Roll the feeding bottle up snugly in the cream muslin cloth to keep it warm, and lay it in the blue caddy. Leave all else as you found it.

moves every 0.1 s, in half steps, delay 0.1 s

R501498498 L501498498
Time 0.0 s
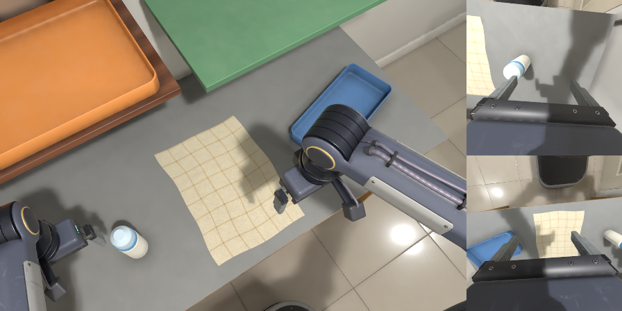C566 R532662307500600500415500448110e594599259 L419678280500600500414500448110e451609209

hold
R500500493 L502498494 B501499500
R501500488 L501500488 B503497500
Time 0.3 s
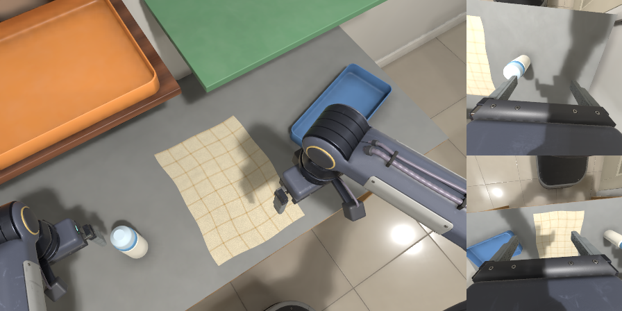C566 R532662307500600500415500448110e594599259 L419678280500600500414500448110e451609209

R500498486 L500500486 B505496500
R500500486 L498498484 B506495500
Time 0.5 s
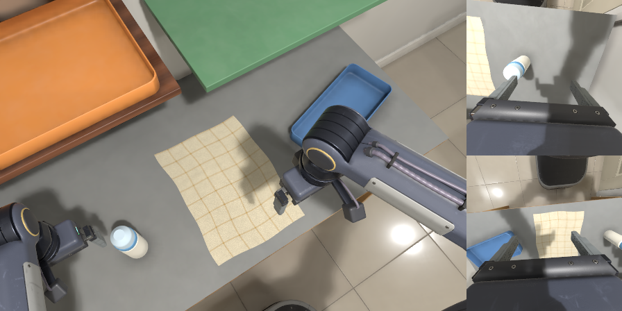C566 R532662307500600500415500448110e594599259 L419678279500600500414500448110e452608209

R499500480 L498498482 B507495500
R498498477 L498498477 B509494500
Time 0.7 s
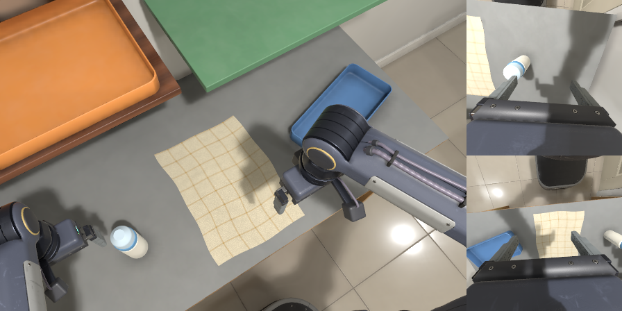C566 R532662307500600500415500448110e595599260 L419678280500600500414500448110e452608209

R498498474 L497498472 B510492500
R498500474 L499500473 B510491500
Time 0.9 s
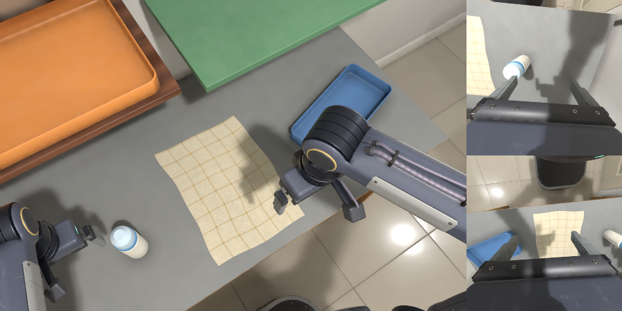C566 R532662307500600500415500448110e596599261 L419678280500600500414500448110e452607210

R499498468 L498498470 B511491500
R498498467 L498498470 B512491500
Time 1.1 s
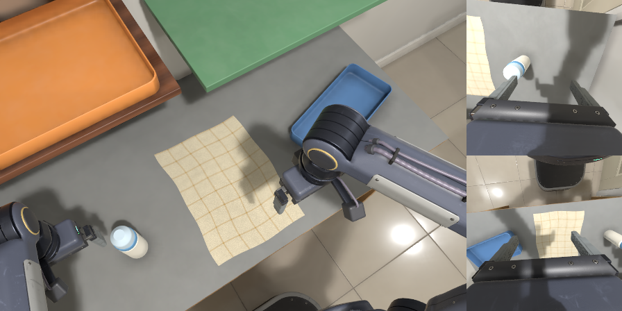C566 R532662307500600500415500448110e597599263 L419679280500600500414500448110e453606210

R497498469 L498498467 B512491500
R498500470 L497498469 B512491500
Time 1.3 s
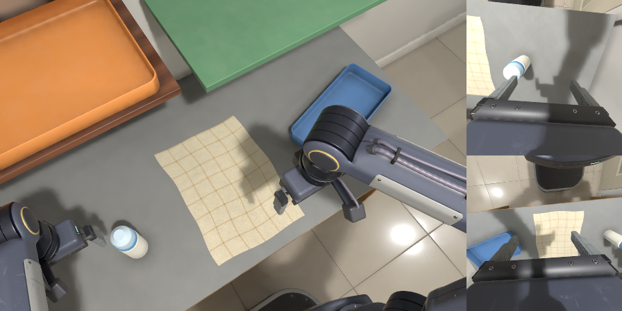C566 R532662307500600500415500448110e599599266 L419678280500600500414500448110e454605211

R499498466 L498498467 B513490500
R498498467 L498498467 B513490500
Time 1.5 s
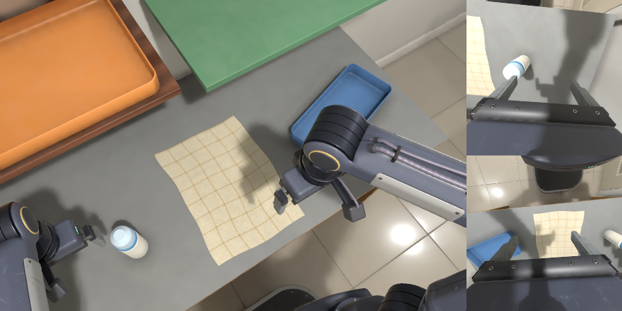C566 R532662307500600500415500448110e600599268 L419678280500600500414500448110e455605211

R498500470 L499498468 B512490500
R498500470 L498498470 B511491500
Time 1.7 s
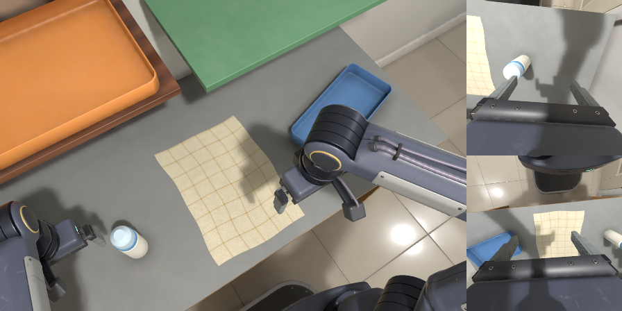C566 R532662307500600500415500448110e601599271 L419678280500600500414500448110e456604212

R498498470 L497498472 B511492500
R498498474 L498500474 B510493500
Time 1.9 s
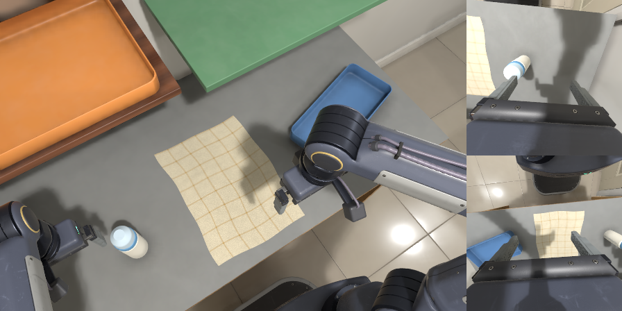C566 R532662307500600500415500448110e603599273 L419678280500600500414500448110e457603213

R497498476 L497500476 B509493500
R500500478 L500498478 B508493500
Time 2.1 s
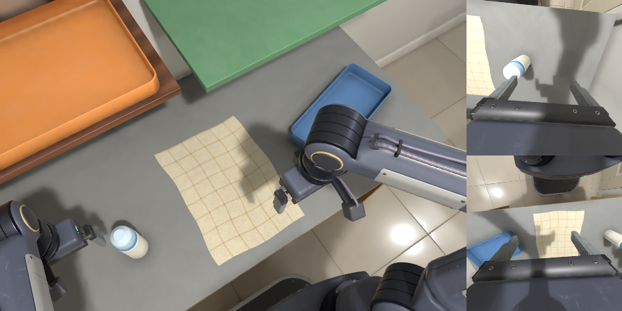C566 R532662307500600500415500448110e603599275 L419679280500600500414500448110e458603214

R499500483 L499498483 B506494500
R500498486 L500498486 B505496500
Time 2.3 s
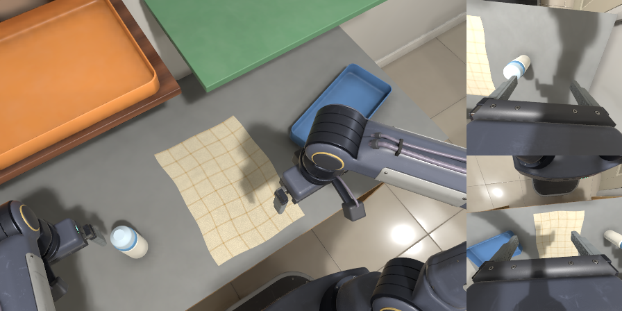C566 R532662307500600500415500448110e604599277 L419678280500600500414500448110e459602215

R501498488 L501498488 B504498500
L500498493 B502498500
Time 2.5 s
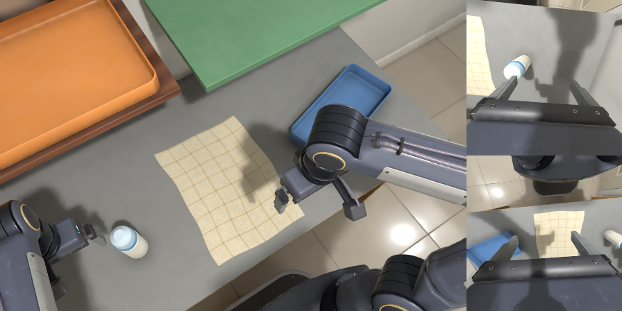C566 R532662307500600500415500448110e605599278 L419678280500600500414500448110e459602215

hold
hold
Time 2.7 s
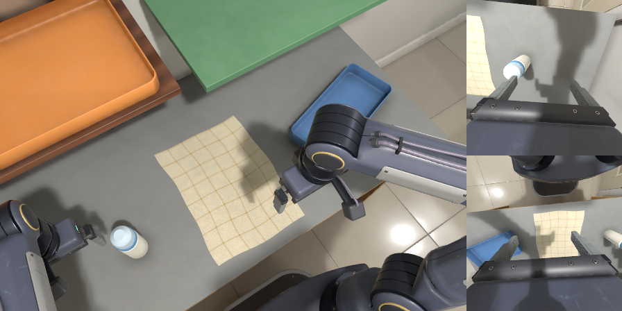C566 R532662307500600500415500448110e605599279 L419678280500600500414500448110e460602215

hold
L503500499502498501500
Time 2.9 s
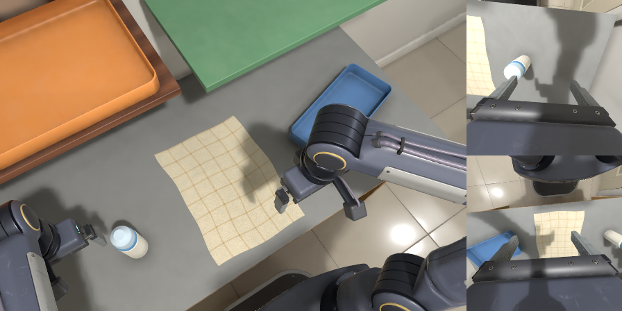C566 R532662307500600500415500448110e605599279 L419678280500600500414500448110e460602215

L517504504508492510500
L533508508517484518500
